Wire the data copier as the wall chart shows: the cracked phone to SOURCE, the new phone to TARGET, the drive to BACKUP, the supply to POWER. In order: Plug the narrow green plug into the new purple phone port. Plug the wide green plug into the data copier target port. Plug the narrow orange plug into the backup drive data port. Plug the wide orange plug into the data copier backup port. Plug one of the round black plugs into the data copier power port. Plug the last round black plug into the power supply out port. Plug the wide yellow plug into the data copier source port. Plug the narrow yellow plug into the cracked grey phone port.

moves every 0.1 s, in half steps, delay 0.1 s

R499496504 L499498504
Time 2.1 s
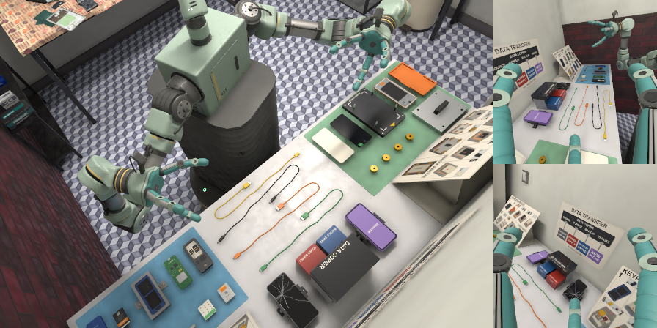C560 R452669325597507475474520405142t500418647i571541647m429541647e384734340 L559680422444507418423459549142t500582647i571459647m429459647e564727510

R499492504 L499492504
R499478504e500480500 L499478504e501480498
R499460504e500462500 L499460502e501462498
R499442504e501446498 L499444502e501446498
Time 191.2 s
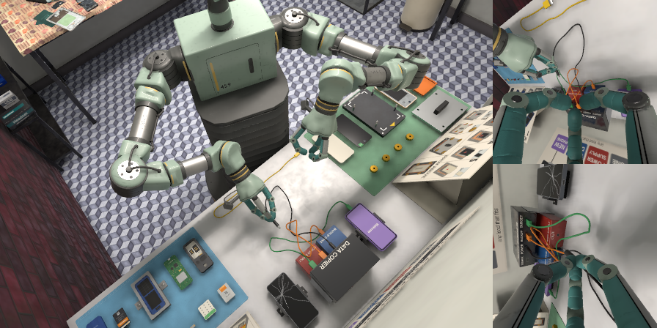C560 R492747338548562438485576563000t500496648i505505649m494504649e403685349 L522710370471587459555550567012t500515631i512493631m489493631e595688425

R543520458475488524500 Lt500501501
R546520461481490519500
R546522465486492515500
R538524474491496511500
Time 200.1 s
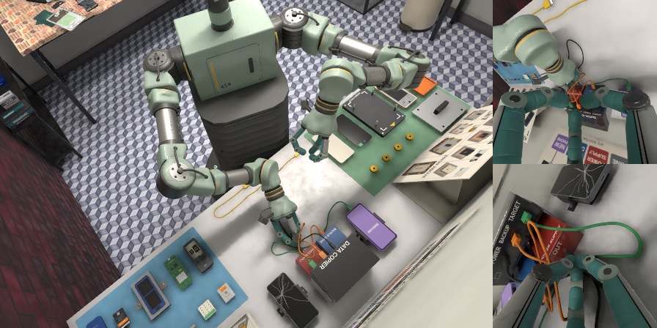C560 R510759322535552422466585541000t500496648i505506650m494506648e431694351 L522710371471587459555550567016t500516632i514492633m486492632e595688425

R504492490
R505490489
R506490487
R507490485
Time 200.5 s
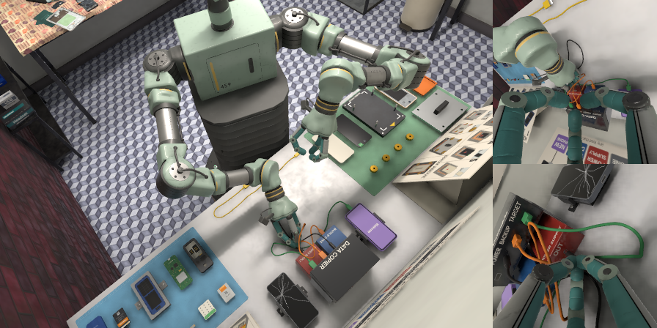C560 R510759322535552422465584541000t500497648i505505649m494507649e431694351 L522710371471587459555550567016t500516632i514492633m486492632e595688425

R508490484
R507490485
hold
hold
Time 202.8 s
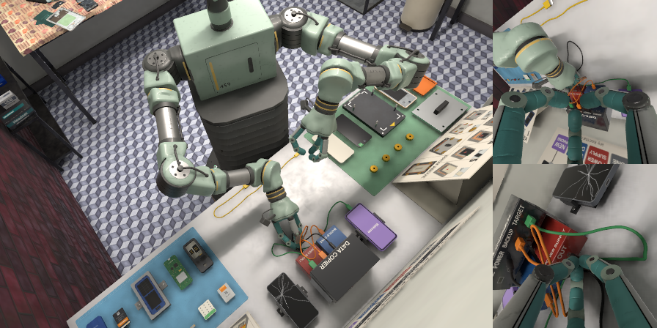C560 R511758321534553422465584542000t500498647i507510651m493507649e432693351 L521710371471587459555550567016t500516632i514492633m486492632e595688424

hold
hold
R512490489
R514490490
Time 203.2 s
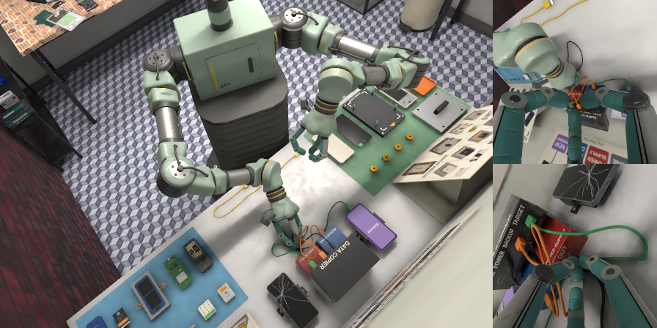C560 R511758321534553422465584542000t500498647i507511651m493507649e432693351 L521710371471587459555550567016t500516632i514492633m486492632e595688424

R515488488
R516488489
hold
hold
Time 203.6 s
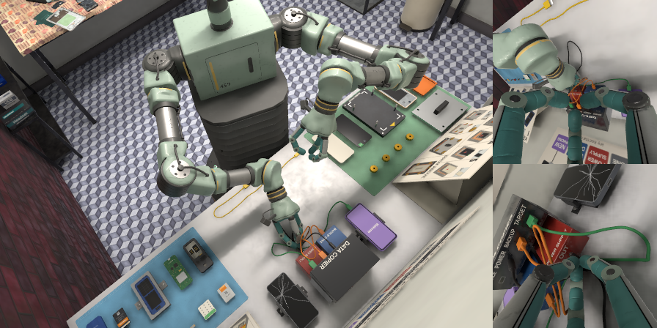C560 R512757321534553422465584542001t500499647i507512651m492507649e432692351 L521710371471587459555550567016t500516632i514492633m486492632e595688424

Ri485488491
Rt500509495i485488490m513490492
Rt500511494i483488489m514489491
Ri482488488m515489490
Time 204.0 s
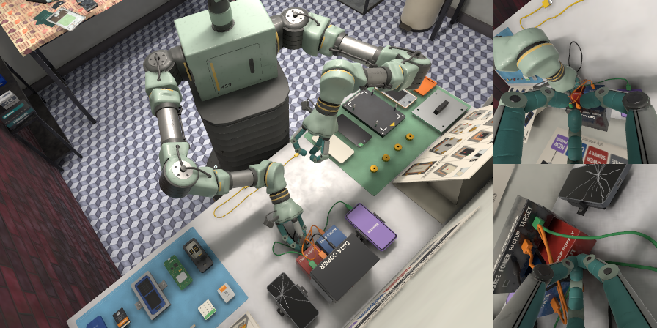C560 R514756319534551421466585540000t500497648i507506650m493506649e433692351 L522710370471587459555550567016t500516632i514492633m486492632e595688425

Rt500512493i481487487m516488489
Rt500511494i483488489m515489491
R495496504501498498500t500510494i484488489m514490491
R489492510500494496500t500504497i490492493m508493494
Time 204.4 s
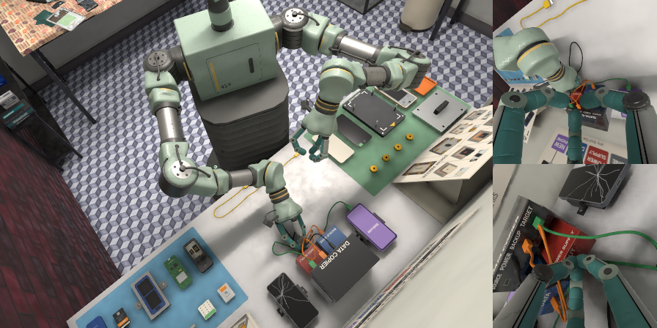C560 R514756319535551421466585540000t500498648i506506650m494506649e433692351 L522710370471587459555550567016t500516632i514492633m486492632e595688425

R483488515503488492500t500498498i497496495m503496496
R477486518505482489500t500487499i508502497m492502498
R472484518506478487500t500484499i511505497m489505498
R469484518507474485500t500486500
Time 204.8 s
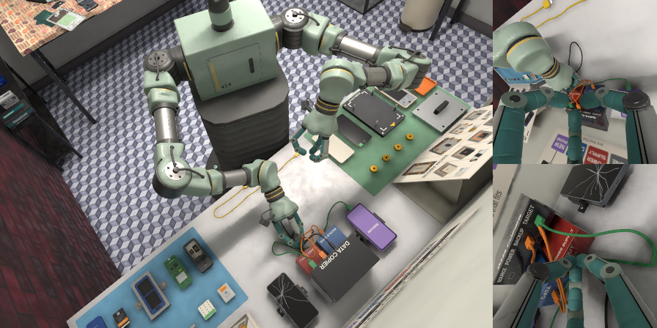C560 R512755321541551425467586539001t500493646i508505648m492505647e427691350 L522710370471587459555550567016t500516632i514492633m486492632e595688425

R473486516507476485500
R481492512504484490500
hold
hold
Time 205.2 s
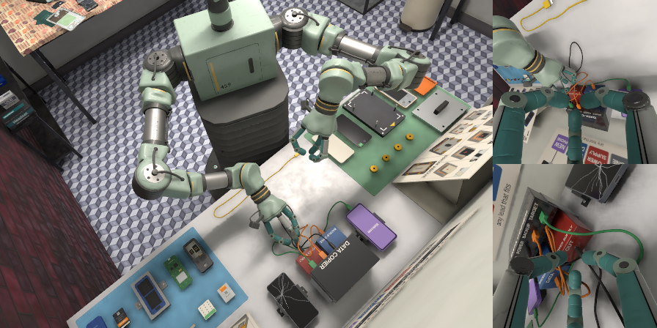C560 R507753324555550433468587538024t500480646i517510646m483510646e415690349 L522710370471587459555550567016t500516632i514492633m486492632e595688425

hold
hold
R500510500t500501500i499499500m501499500e507502500
R502522497t500503499i497498499m503498499
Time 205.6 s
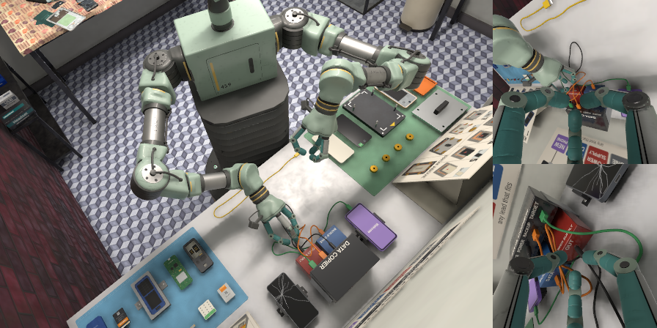C560 R507753324556549433468587538025t500480646i517510646m482511646e415690349 L522710370471587459555550567016t500516632i514492633m486492632e595688425

R504530493502500501500t500506498i492495497m507496497
R505528492t500507497i491495496m508495496
R506520490t500505498i494496497m506497497
R507514493t500501500i499499500m502499500
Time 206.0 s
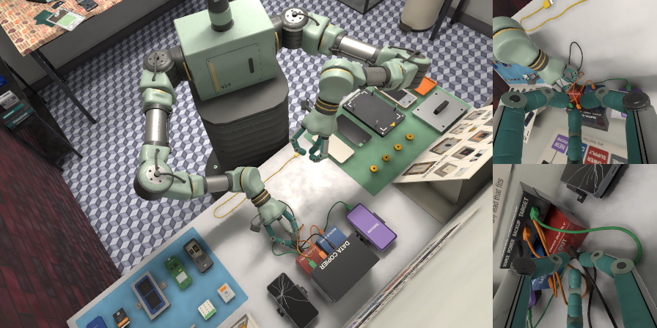C560 R508758323556550434468587538013t500485645i511507644m488507644e417692349 L522710370471587459555550567016t500516632i514492633m486492632e595688425

R506506494t500498501i502501501m498501501
Rm497502502
Rt500499501m498501502
hold
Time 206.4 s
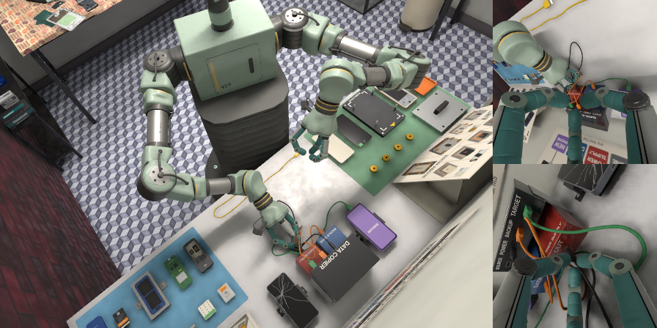C560 R510760321556550434468586538011t500485645i511506644m489506644e418693349 L522710370471587459555550567016t500516632i514492633m486492632e595688425

Ri501501501m499501501
Rt500501500i500500501m501500500
Rt500504498i495497498m505498497
Rt500506498i493496497m507496497
Ri493496497
Rt500504499
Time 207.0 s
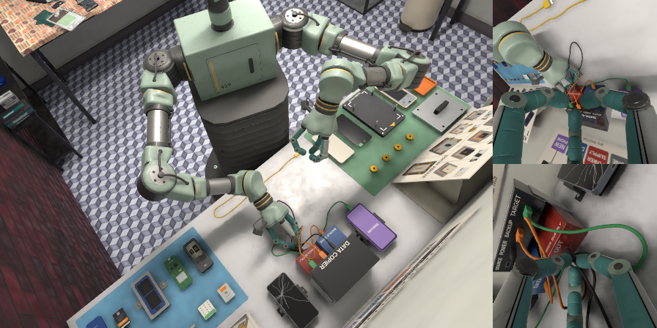C560 R510760321556550434468586538005t500488644i509505644m491505643e418693349 L522710370471587459555550567016t500516632i514492633m486492632e595688425

Ri495498498m504498498
Rt500502499m505498498
Rt500502499
Ri495498498
R501498498
R502498497
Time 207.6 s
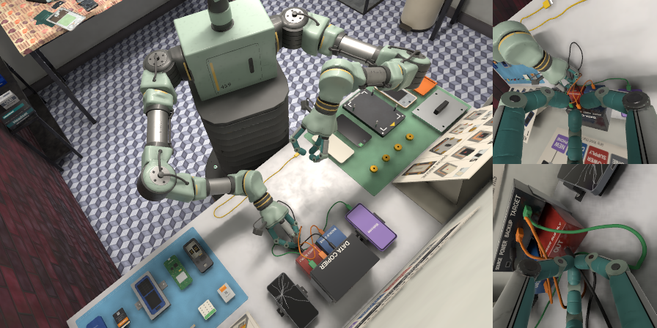C560 R510760321556550434468586539001t500491643i507503643m492503643e418693349 L522710370471587459555550567016t500516632i514492633m486492632e595688425

R504496493
R505494492t500504498i493497496m507497496
R506492490t500506498i491495495m509496495
R507492488t500507497i489494493m511494494
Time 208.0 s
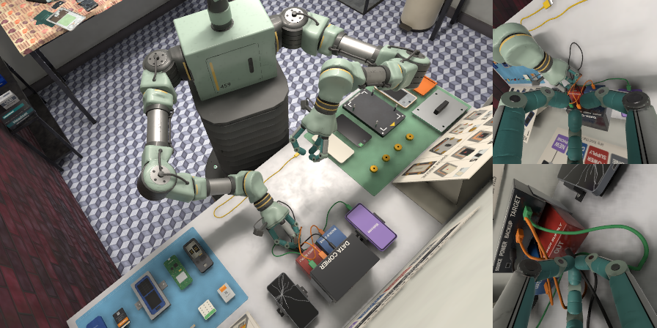C560 R510760321556551434468586539000t500492643i506504643m493504643e418693349 L522710371471587459555550567016t500516632i514492633m486492632e595688425

R509490486t500502499i494496497m505497497
R511490486t500498501i499498500m501499500
hold
hold
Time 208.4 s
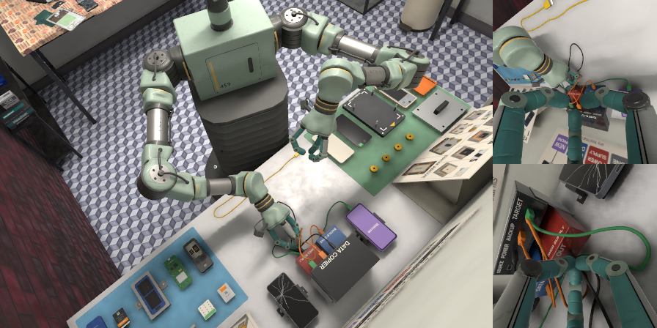C560 R511759320556551434467586539001t500492643i507505644m493505643e419692349 L521710371471587459555550567016t500516632i514492633m486492632e595688424

L499498502
Rt500501500i496496498m504497499
Rt500502499i495496497m505496498
R503496495t500503499i494495497m506496497
R501500498t500504498i493494496m507495496
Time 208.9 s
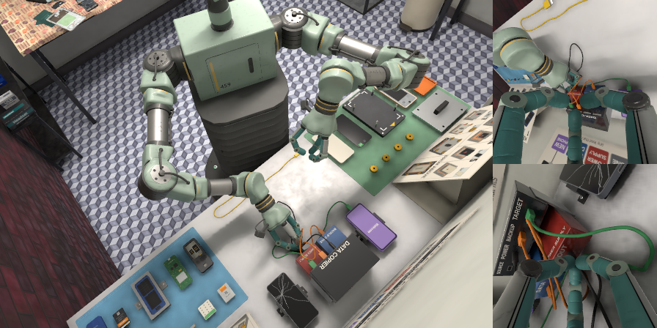C560 R511759320556551434467586539001t500492644i507506644m493505644e419692349 L522710371471587459555550567016t500516632i514492633m486492632e595688424

R499504502
Rt500500499i496497498m504497498
Rt500495502i503501501m498501501
Rt500491503i507504503m493504503
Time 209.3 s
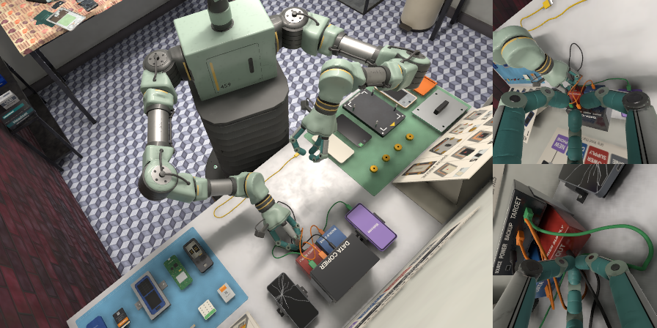C560 R511760320556550434468586539000t500492643i507504644m493504644e419693349 L522710370471587459555550567016t500516632i514492633m486492632e595688424

Rt500491503i508505503m492505503
Ri508505503m493505503
R498498503t500498501i503502501m496503501
R492490509502500501500
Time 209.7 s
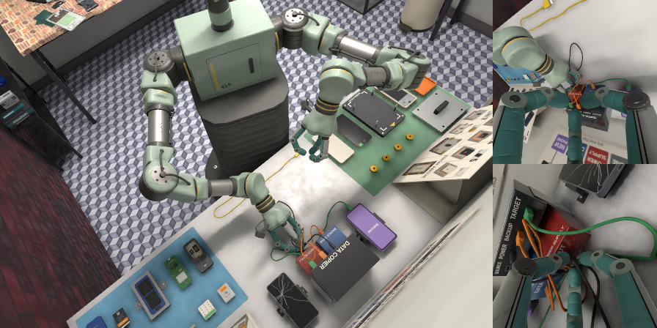C560 R511760319556550434468586538018t500483646i515509647m486508646e419693349 L522710370471587459555550567016t500516632i514492633m486492632e595688424

R485482516505500503500t500496500i503502499m495503500
R480470520507500507500t500493500i506503500m492505501
R476464523511500509500t500493500m494504500
R476458523512500510500m497502500
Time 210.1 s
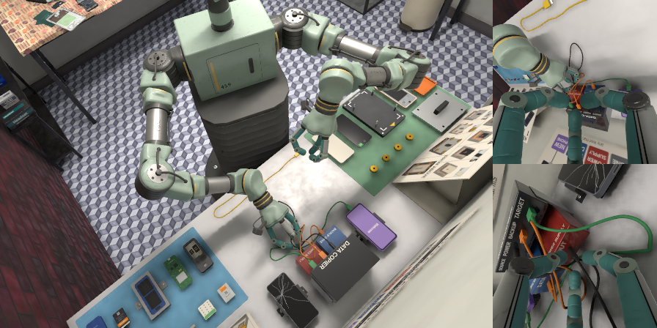C560 R509757322554554435466584541028t500478647i518511647m480511647e418690349 L522710370471587459555550567016t500516632i514492633m486492632e595688424

R473454523515502510500
R469448530519512503500
R464444539523522493500
R461442546527530487500e482452505
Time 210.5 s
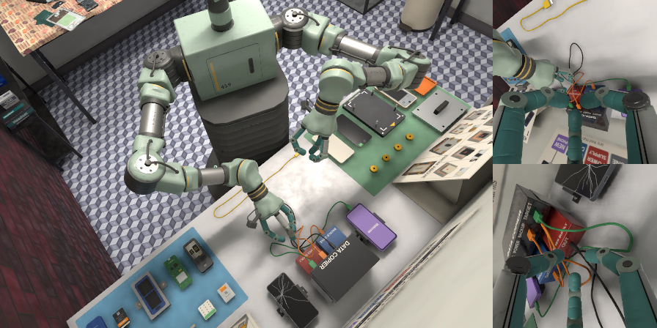C560 R504749327550562439464578551033t500476647i521512647m479512647e415679349 L522710370471587459555550567016t500516632i514492633m486492632e595688425

R463444547529534485500
R464446546529534485500
R466450542527534484500 L496496502500498500500
R465452540527534484500 L486496503506486502500
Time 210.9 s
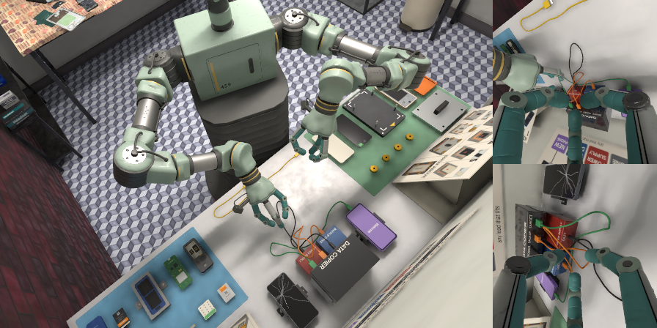C560 R497740335544568441483570569033t500476647i521512647m479512647e412670350 L522710370471587459555550567016t500516632i514492633m486492632e595688425

R466454538527534484500 L475496503514474504500
R466458535528534482500 L465496504520466506500
R465462532528534482500 L460498503520462506500
R464464527528532482500 L462498504520462506500
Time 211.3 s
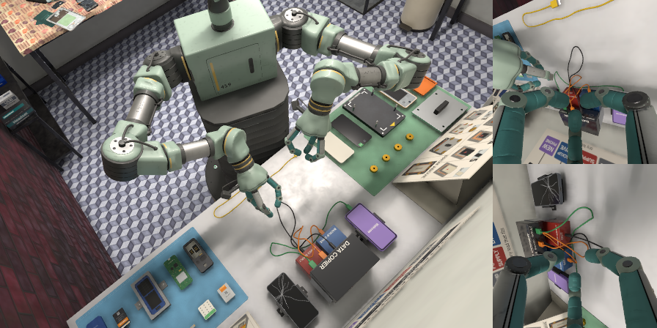C560 R491732341539573445506558581033t500476647i521512647m479512647e408663351 L518710371475589462543545578016t500516632i514492633m486492632e592683421

R464466522527532484500 L462500504520462506500i499500500
R464468520528532482500 L462502504520462506500t500497499i496502498m503502498
R463472517528532482500 L461508506520462506500t500499500i500501500m501500500
R462476511528532482500 L459514505518460505500t500497499i496503498m504502498
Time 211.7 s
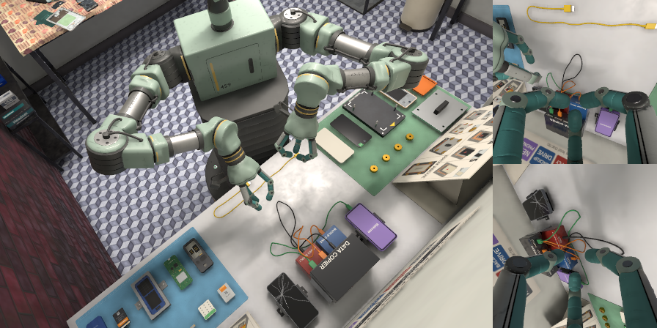C560 R485727345537578450529541586033t500476647i521512647m479512647e401658353 L511711371480593468521535591014t500515632i512492632m487493632e587675414

R461478509528532482500 L459520505518460505500t500500501i501500501m500500501e458482462
R462480504528532482500 L457524504517460503500e456486461
R460484503528532482500 L456530505516460501500i501499501e455490459
R462488500528532482500 L456534505514460500500
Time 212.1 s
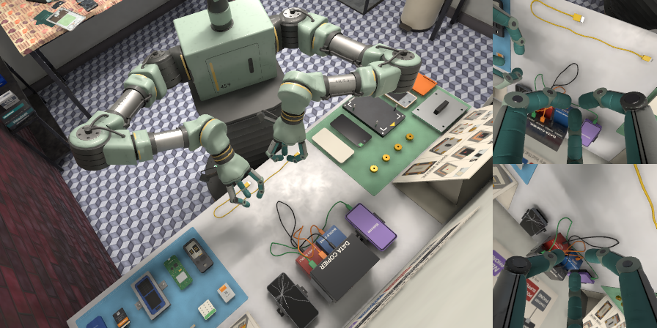C560 R478724346536583457550522584033t500476647i521512647m479512647e392656356 L504715372485596475497525597012t500514633i512493632m488493632e580670408

R463490498528532482500 L456536505514460500500
R465492495529532480500 L456534505516458501500
R467496493529530480500 L458534507516458501500
R468500491531530482500 L458538507516460501500
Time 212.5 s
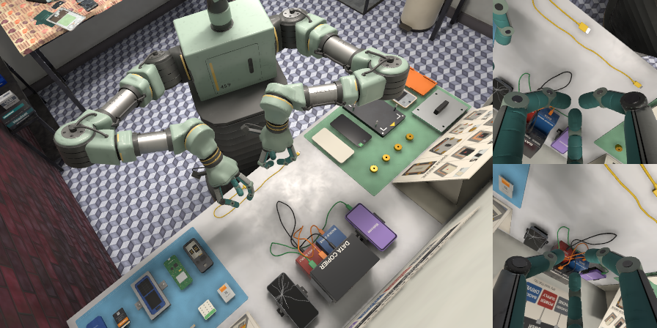C560 R471722346538585464567501574033t500476647i521512647m479512647e382657359 L496722373491598481472516595012t500514633i512493632m488493632e571667401

R469500490530530483500 L459544505514460500500
R471500486528530482500 L459550505514460500500e450520466
R474500486529530480500 L462556504514460500500
R475502487529530480500 L464568505514462500500
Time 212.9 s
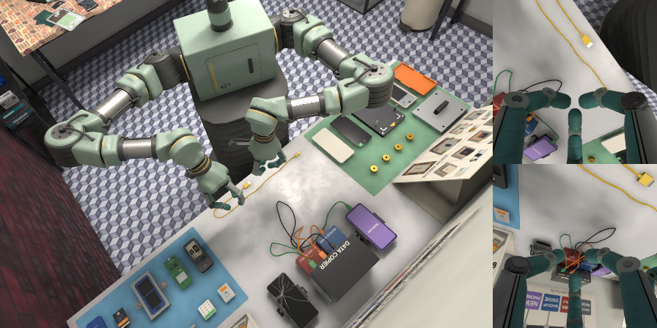C560 R466723343542586473579480559033t500476647i521512647m479512647e373661362 L489730373495599489449507586012t500514633i512493632m488493632e561666395

R476504485531530482500 L469576504513462499500
R479504484531528482500 L473584504511466498500
R481502485530528479500 L479584503509472496500e463558479
R484504488530528479500 L483582504508476495500e469562482
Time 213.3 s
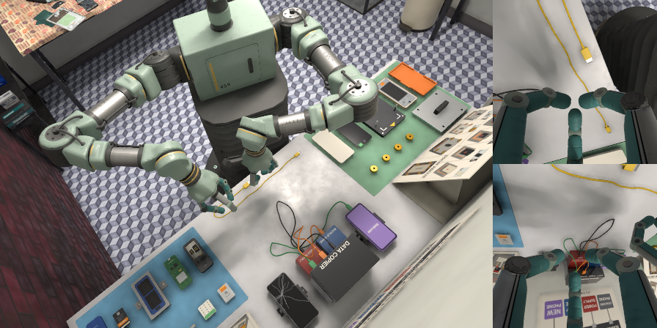C560 R462724340548585481584461538033t500476647i521512647m479512647e365665365 L483744374498600496431501572012t500514633i512493632m488493632e553673390

R485504490532528480500 L488570504505482496500
R489504491532526480500 L493542503501488498500
R490506494532526480500
R493506496532524480500 L501502503500498500500
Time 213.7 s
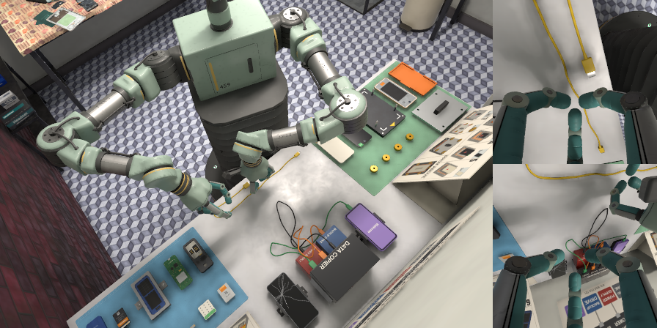C560 R459725338557582489582445514033t500476647i521512647m479512647e360669368 L481756374501600500424501564012t500514633i512493632m488493632e548682387

R495504497531522482500
R498502499521516485500
hold
hold
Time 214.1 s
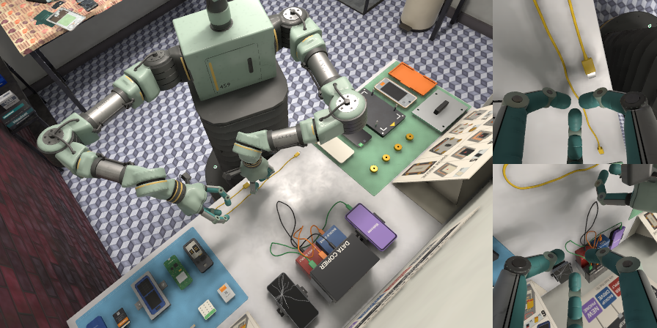C560 R458726337564577494576436494033t500476647i521512647m479512647e357673369 L481756374501600500423501564012t500514633i512493632m488493632e548682387

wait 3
R502498504
R506498506 L502498504
hold
hold
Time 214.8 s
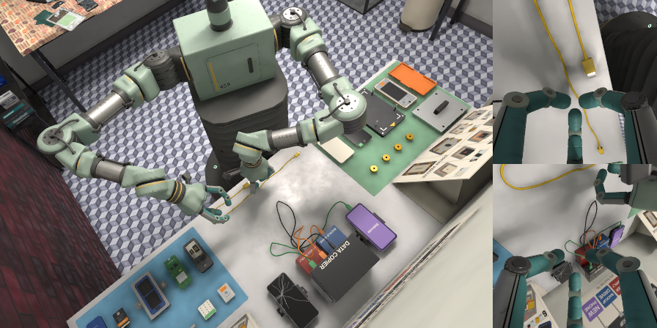C560 R458726338565576494576435493033t500476647i521512647m479512647e357674370 L481756374501600500423501564012t500514633i512493632m488493632e548682387

hold
hold
L509518501
L514540500501500503500
L516550501
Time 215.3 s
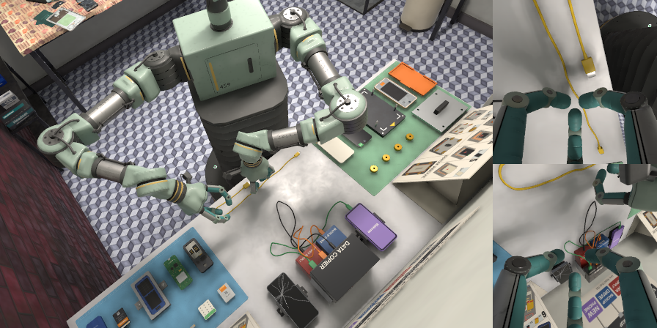C560 R459726338565576494576435493033t500476647i521512647m479512647e357674369 L481757374501600500423501564012t500514633i512493632m488493632e548683387

L511544502
L506532502
L503526502
L501514503
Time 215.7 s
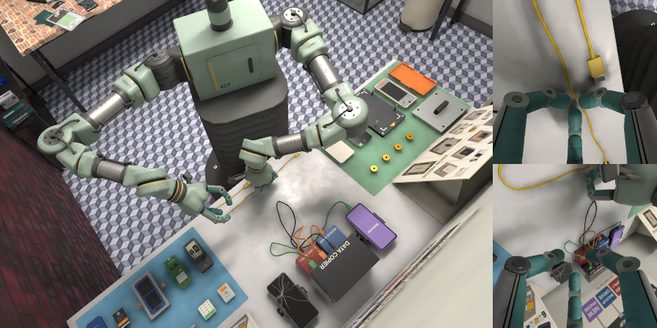C560 R459726338564576494576435493033t500476647i521512647m479512647e357674369 L483765374500600500423499564012t500514633i512493632m488493632e550690388

L501506503
Lt500501500
Lt500495500i496502500m504502500
hold
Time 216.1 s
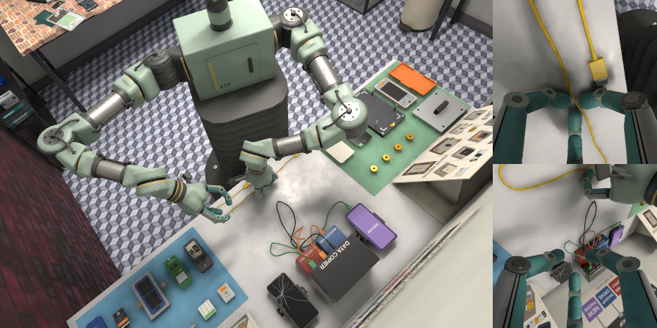C560 R459726338564576494576435493033t500476647i521512647m479512647e357674369 L483767374499600500423500564012t500514632i512493632m488493632e550691388

Li496502500
Lt500496501i496502501m504502501
Lt500496501i497502501m504502501
Lt500496500i496503500
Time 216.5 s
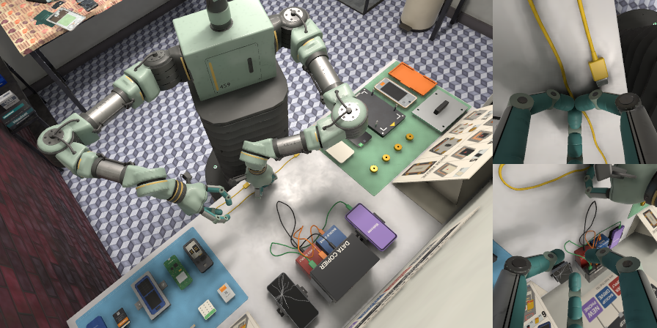C560 R459726338564576494576435493033t500476647i521512647m479512647e357674369 L483767374499600500423500564002t500508633i508495633m491495633e550691388

Lt500494499i495503499m501500499
Lt500499499i495504499
Lt500497498i496503497m505503497
Lt500495496i493505494m508505495
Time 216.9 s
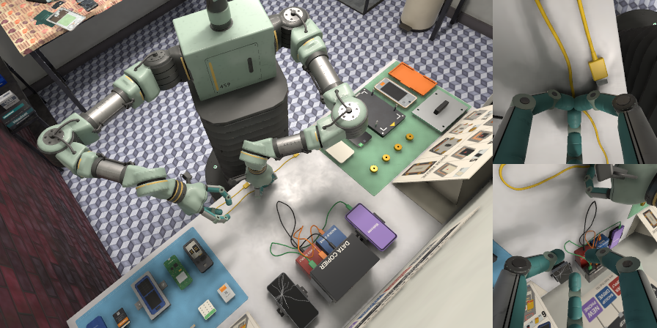C560 R459726338564576494576435493033t500476647i521512647m479512647e357674369 L483767374499600500423500564001t500507634i507495634m491494633e550691388

Lt500492494i490506492m511507492
Lm510506493
hold
hold
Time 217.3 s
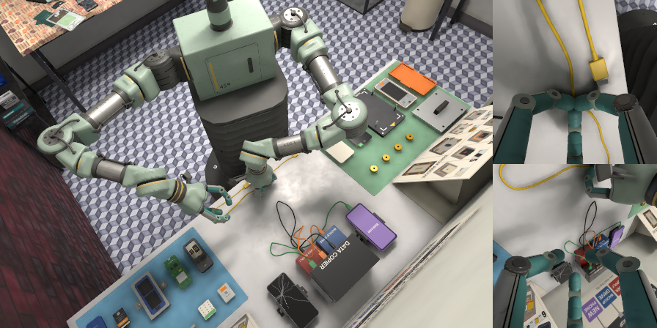C560 R459726338564576494576435493033t500476647i521512647m479512647e357674369 L483767374499600500423500564000t500507633i507496633m492496633e550691388

hold
L502498504t500490493i487508489m513508489
L502490504t500489492i486509488m514508488e502504501
L502478504499502502500
L501466503
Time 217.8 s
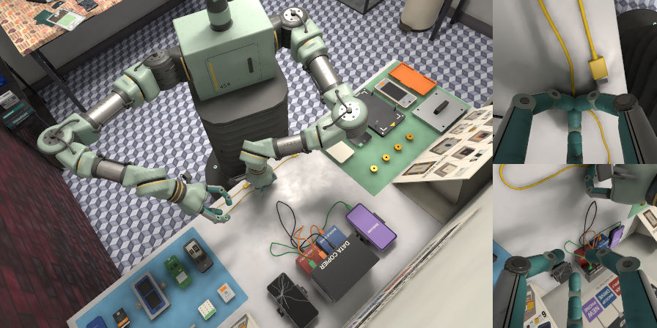C560 R459726338564576494576435493033t500476647i521512647m479512647e357674369 L484766374500600500423500564000t500506633i507495633m493495633e551691388

L501452503494502501500m514509488
L500442504494502501500
L501428503493504503500
L501416503495504504500
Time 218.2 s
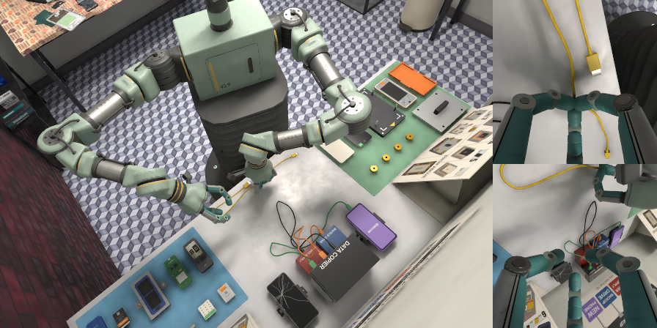C560 R459726338564576494576435493033t500476647i521512647m479512647e357674369 L483758374498600497424501565000t500506633i507495633m493496633e552686388

L501402503494504506500e515436510
L502392504495504504500e518428513
L502384504494504506500e515426517
L502378504493504503500e513416520
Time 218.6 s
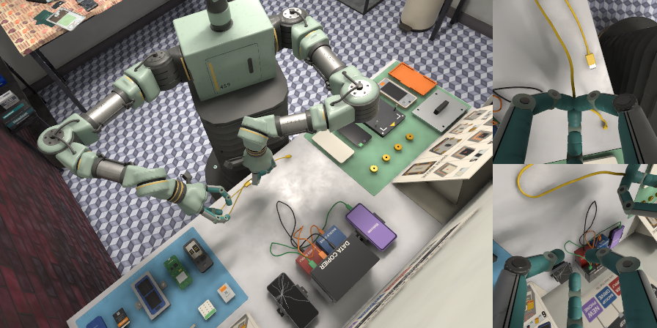C560 R459726338564576494576435493033t500476647i521512647m479512647e357674369 L484741374495600494426501567000t500506633i507495633m493496633e554674390

L501376503492506505500
L502374504492506505500
L502374504492506505500
L502372504492506505500e507424533
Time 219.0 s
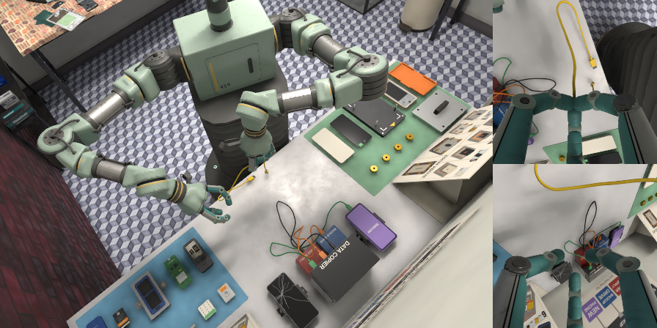C560 R459726338565576494576435493033t500476647i521512647m479512647e357674369 L483719374492599489428502570000t500506633i507495633m493496633e556658394

L503374502492506505500e506432535
L508374503492506505500e510438537
L515378502491506504500e514440542
L523382505490506505500e519446545
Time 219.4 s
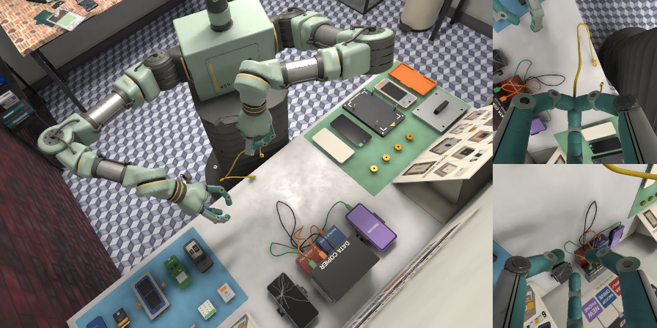C560 R459726338564576494576435493033t500476647i521512647m479512647e357674369 L484697374489598485431504572000t500506633i507495633m493496633e558644401

L535390505490506505500e528456546
R506496509 L544398505490508505500e535468546
R536496532 L559410504490508505500e545482545
R570498561 L571422504488508504500
